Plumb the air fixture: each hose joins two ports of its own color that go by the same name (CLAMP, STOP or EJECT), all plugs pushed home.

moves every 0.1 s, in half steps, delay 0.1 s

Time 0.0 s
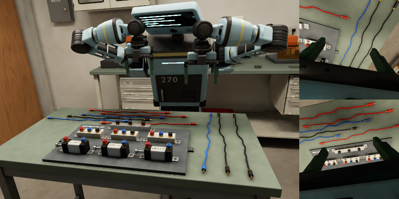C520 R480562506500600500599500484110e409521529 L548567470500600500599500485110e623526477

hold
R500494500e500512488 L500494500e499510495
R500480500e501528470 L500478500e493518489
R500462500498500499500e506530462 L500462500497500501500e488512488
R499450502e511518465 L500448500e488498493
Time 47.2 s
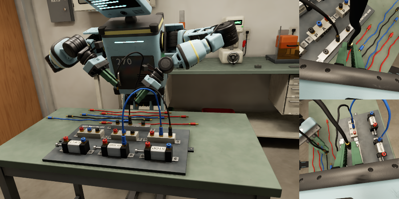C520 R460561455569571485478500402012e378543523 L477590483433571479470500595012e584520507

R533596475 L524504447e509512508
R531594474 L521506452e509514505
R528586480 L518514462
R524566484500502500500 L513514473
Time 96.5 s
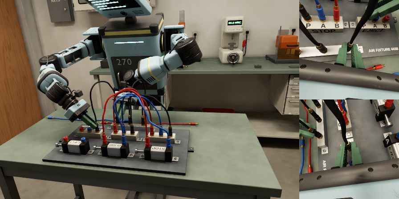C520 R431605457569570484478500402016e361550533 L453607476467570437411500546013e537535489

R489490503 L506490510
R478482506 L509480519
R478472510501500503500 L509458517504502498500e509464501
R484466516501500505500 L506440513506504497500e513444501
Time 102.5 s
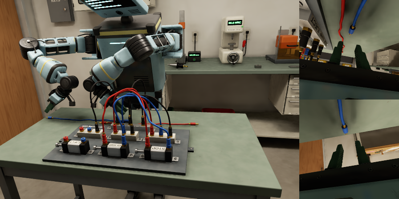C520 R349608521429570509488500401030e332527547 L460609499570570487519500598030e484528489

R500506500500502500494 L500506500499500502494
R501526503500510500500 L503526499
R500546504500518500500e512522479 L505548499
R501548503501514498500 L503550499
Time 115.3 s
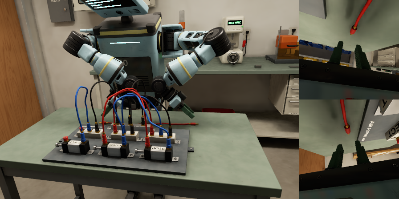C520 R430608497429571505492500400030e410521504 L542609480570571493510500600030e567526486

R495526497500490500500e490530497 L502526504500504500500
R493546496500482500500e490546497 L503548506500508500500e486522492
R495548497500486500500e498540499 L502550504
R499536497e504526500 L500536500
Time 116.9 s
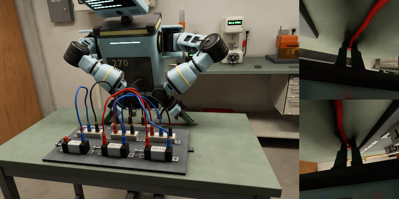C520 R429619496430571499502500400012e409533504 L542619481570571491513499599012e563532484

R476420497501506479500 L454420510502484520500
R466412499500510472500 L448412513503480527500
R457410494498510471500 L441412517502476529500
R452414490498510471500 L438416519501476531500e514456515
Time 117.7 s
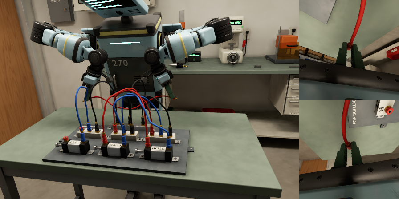C520 R412584493463593504490500401012e369508515 L517585487537593506482501598012e570515489

R447428476496510472500e418480568 L411434517494476529500
R448436474497510470500e428494564 L407440517493478528500
R448442470497510470500 L403444515490478529500
R451444464494510471500 L400450513490476529500
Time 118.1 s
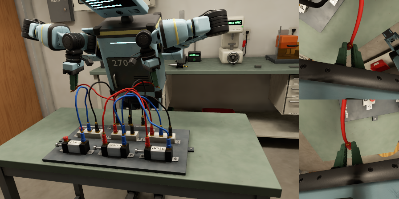C520 R401569488485599503482500402012e351503529 L497571491515599505466500594012e566507488

R453452461494510471500 L395458508488476528500
R456458456493510473500 L393462504488478528500
R460468449491510472500 L390472498486478529500e437474489
R466478443491510472500 L388482492484476528500e432474490
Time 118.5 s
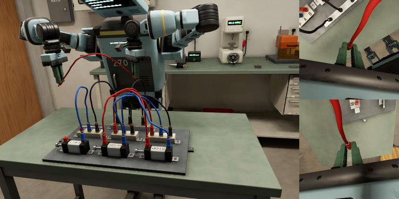C520 R391559479506600499475500403012e341505539 L474562492495600497450500586012e555502485

R474490438491510472500 L387494487483476525500
R483500430491510472500 L389506479483476525500
R494520427491510472500e506526482 L395524469481478524500
R508532423488510472500 L401534460480478523500
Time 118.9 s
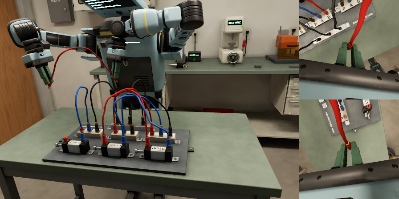C520 R386557465528596492468501405012e339511539 L450562489479596482435500576012e538498483

R521542424488510472500 L408546455478478522500
R531552428490510473500 L417556449478478522500
R541560431489510475500 L427562443479478520500
R547564435487508474500 L434566438478478517500e433544495
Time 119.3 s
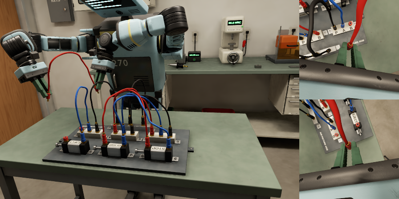C520 R391567449545587482462501408012e343519533 L430572479469588463423500564012e522503481

R552568440487508474500 L442570436476478516500
R551570444487510474500 L450572436475478515500
R550562451488510477500 L464566442476480514500
R541552462490508482500 L476554454481484509500
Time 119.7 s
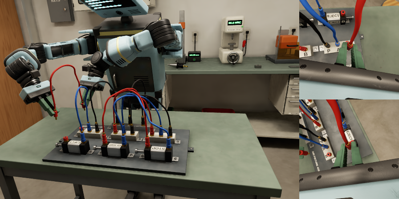C520 R401581436559576471456501410012e348532526 L418586466467576444414500551012e508514480

R524528479 L490530473490492506500
R509510493 L498510492
hold
L502502501498500499500
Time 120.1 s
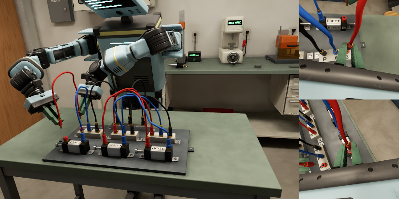C520 R405586432562571467454500411012e351539524 L416591461467571438412499547012e503521480

R500500500501500498500
R500500500
hold
hold
hold
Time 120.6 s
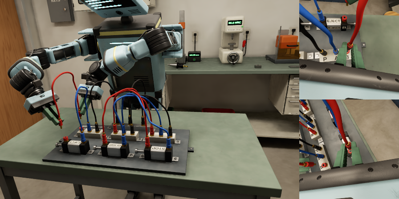C520 R405587432563571467454500411012e351539524 L416592461467571437412500547012e503521480

R504520505 L496520500
R508538510 L492538498e486522504
R507544509 L494544499e486524504
R502532504 L496532500e492518502
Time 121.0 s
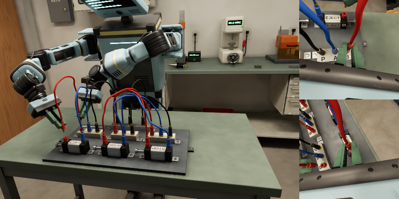C520 R406592433563571468454501411012e352541524 L415597461467571437411500547012e501524480

R501526503 L499526502
R500516500 L500516500
R500512500 L500512500
R500516500 L502516501
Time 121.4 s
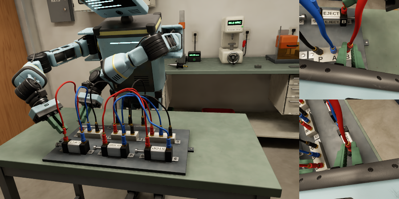C520 R406597433563571467454500411012e352544524 L415602461467571437412500547012e500527481

R498516499 L502516501
R497518501 L502518501
R499518502 L502516501
hold
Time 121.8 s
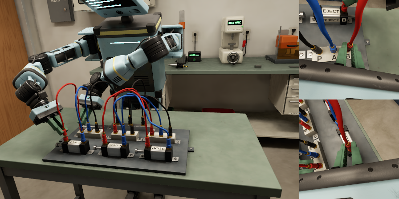C520 R406598433563570467454500411012e353545524 L415604461467570437412500547012e500530481

R499516502
hold
hold
R499526502504500505500 L502522501506500497500
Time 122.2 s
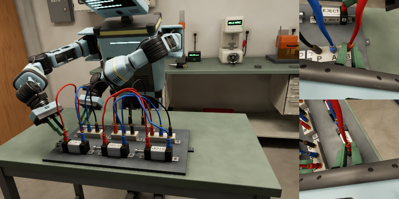C520 R406599433563570467454500411012e352546524 L415604461467569436412500547012e500530481

R498540503505498508500 L504534500508500495500
R498552503507498509500 L504542500509500493500
R497560505508500510500 L505546499
R497560505 L507544500511500493500
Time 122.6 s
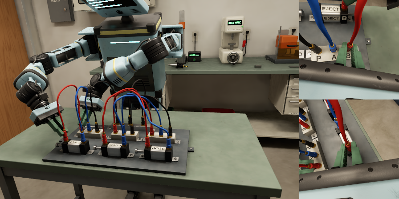C520 R406599433563570466454499411012e354546524 L415606461467570437411500547012e499531481

R497558505508498510500
hold
hold
hold
R498532503509498505500 L504528500508500495500e495502501
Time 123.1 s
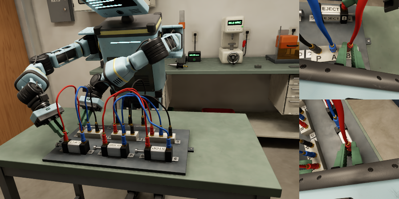C520 R406601433562570465453498412012e354547524 L415606461467570437412500547012e500532481

R501516503508498502500 L503514499506500497500
R501504503506498501500 L501504498505500499500
R502496501502498501513 L501496498503500499513
R500496500502500501500e501486498
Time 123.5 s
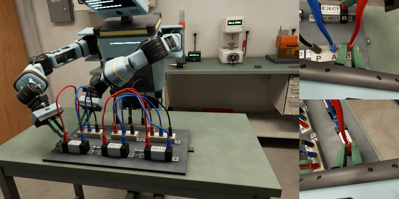C520 R406601433563570467453500411012e353547524 L415606461467570437412500547012e500531481

R499494502 L500494500
R489490507 L506490510
R479482513 L512480523
R470470519 L517466538
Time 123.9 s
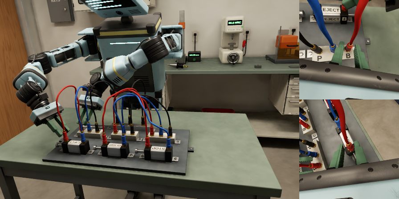C520 R406599434562571467453500412025e352545524 L415604462467571437412500547025e500529481

R465464528 L523456551e509462501
R459458530 L530448564e509456501
R453458528500498500500 L534446576e505458503
R453466525 L536452581e502466504
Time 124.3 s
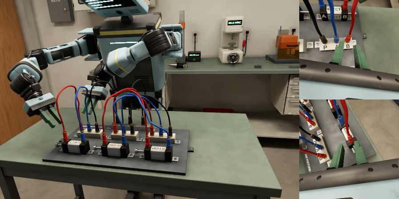C520 R398590439562571467453500412025e345540530 L420594472467570437412500547025e503521480

R454466519 L534454580e496468507
R460484516 L532472572
R467500513 L526490559
R480506507 L513498533
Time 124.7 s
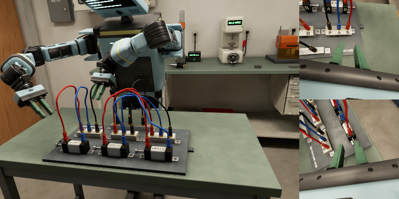C520 R389583444563571467454500411025e339537536 L427584489467571438412500547025e503515481

hold
hold
hold
hold
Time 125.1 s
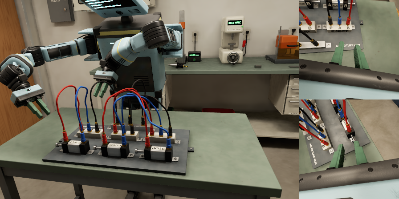C520 R386583444563571467454500411025e338537537 L429583493467571438411500547025e502515482

hold
R500504500 L499504502
hold
R500504500
hold
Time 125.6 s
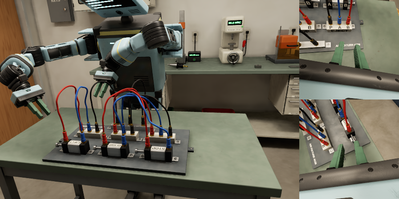C520 R386584444563571467454500411025e338537537 L429584493467571438411500547025e501515482

hold
hold
hold
hold
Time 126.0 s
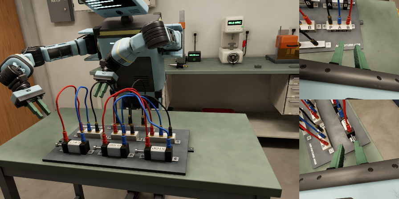C520 R386584444563571467454500411025e338537537 L429584493467571438411500547025e501515482

hold
hold
hold
hold
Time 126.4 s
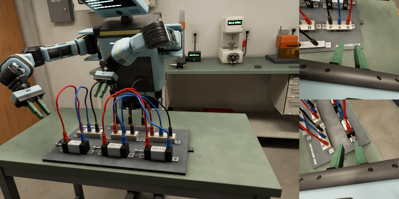C520 R386584444563571467454500411025e338537537 L429584493467571438411500547025e501515482

done
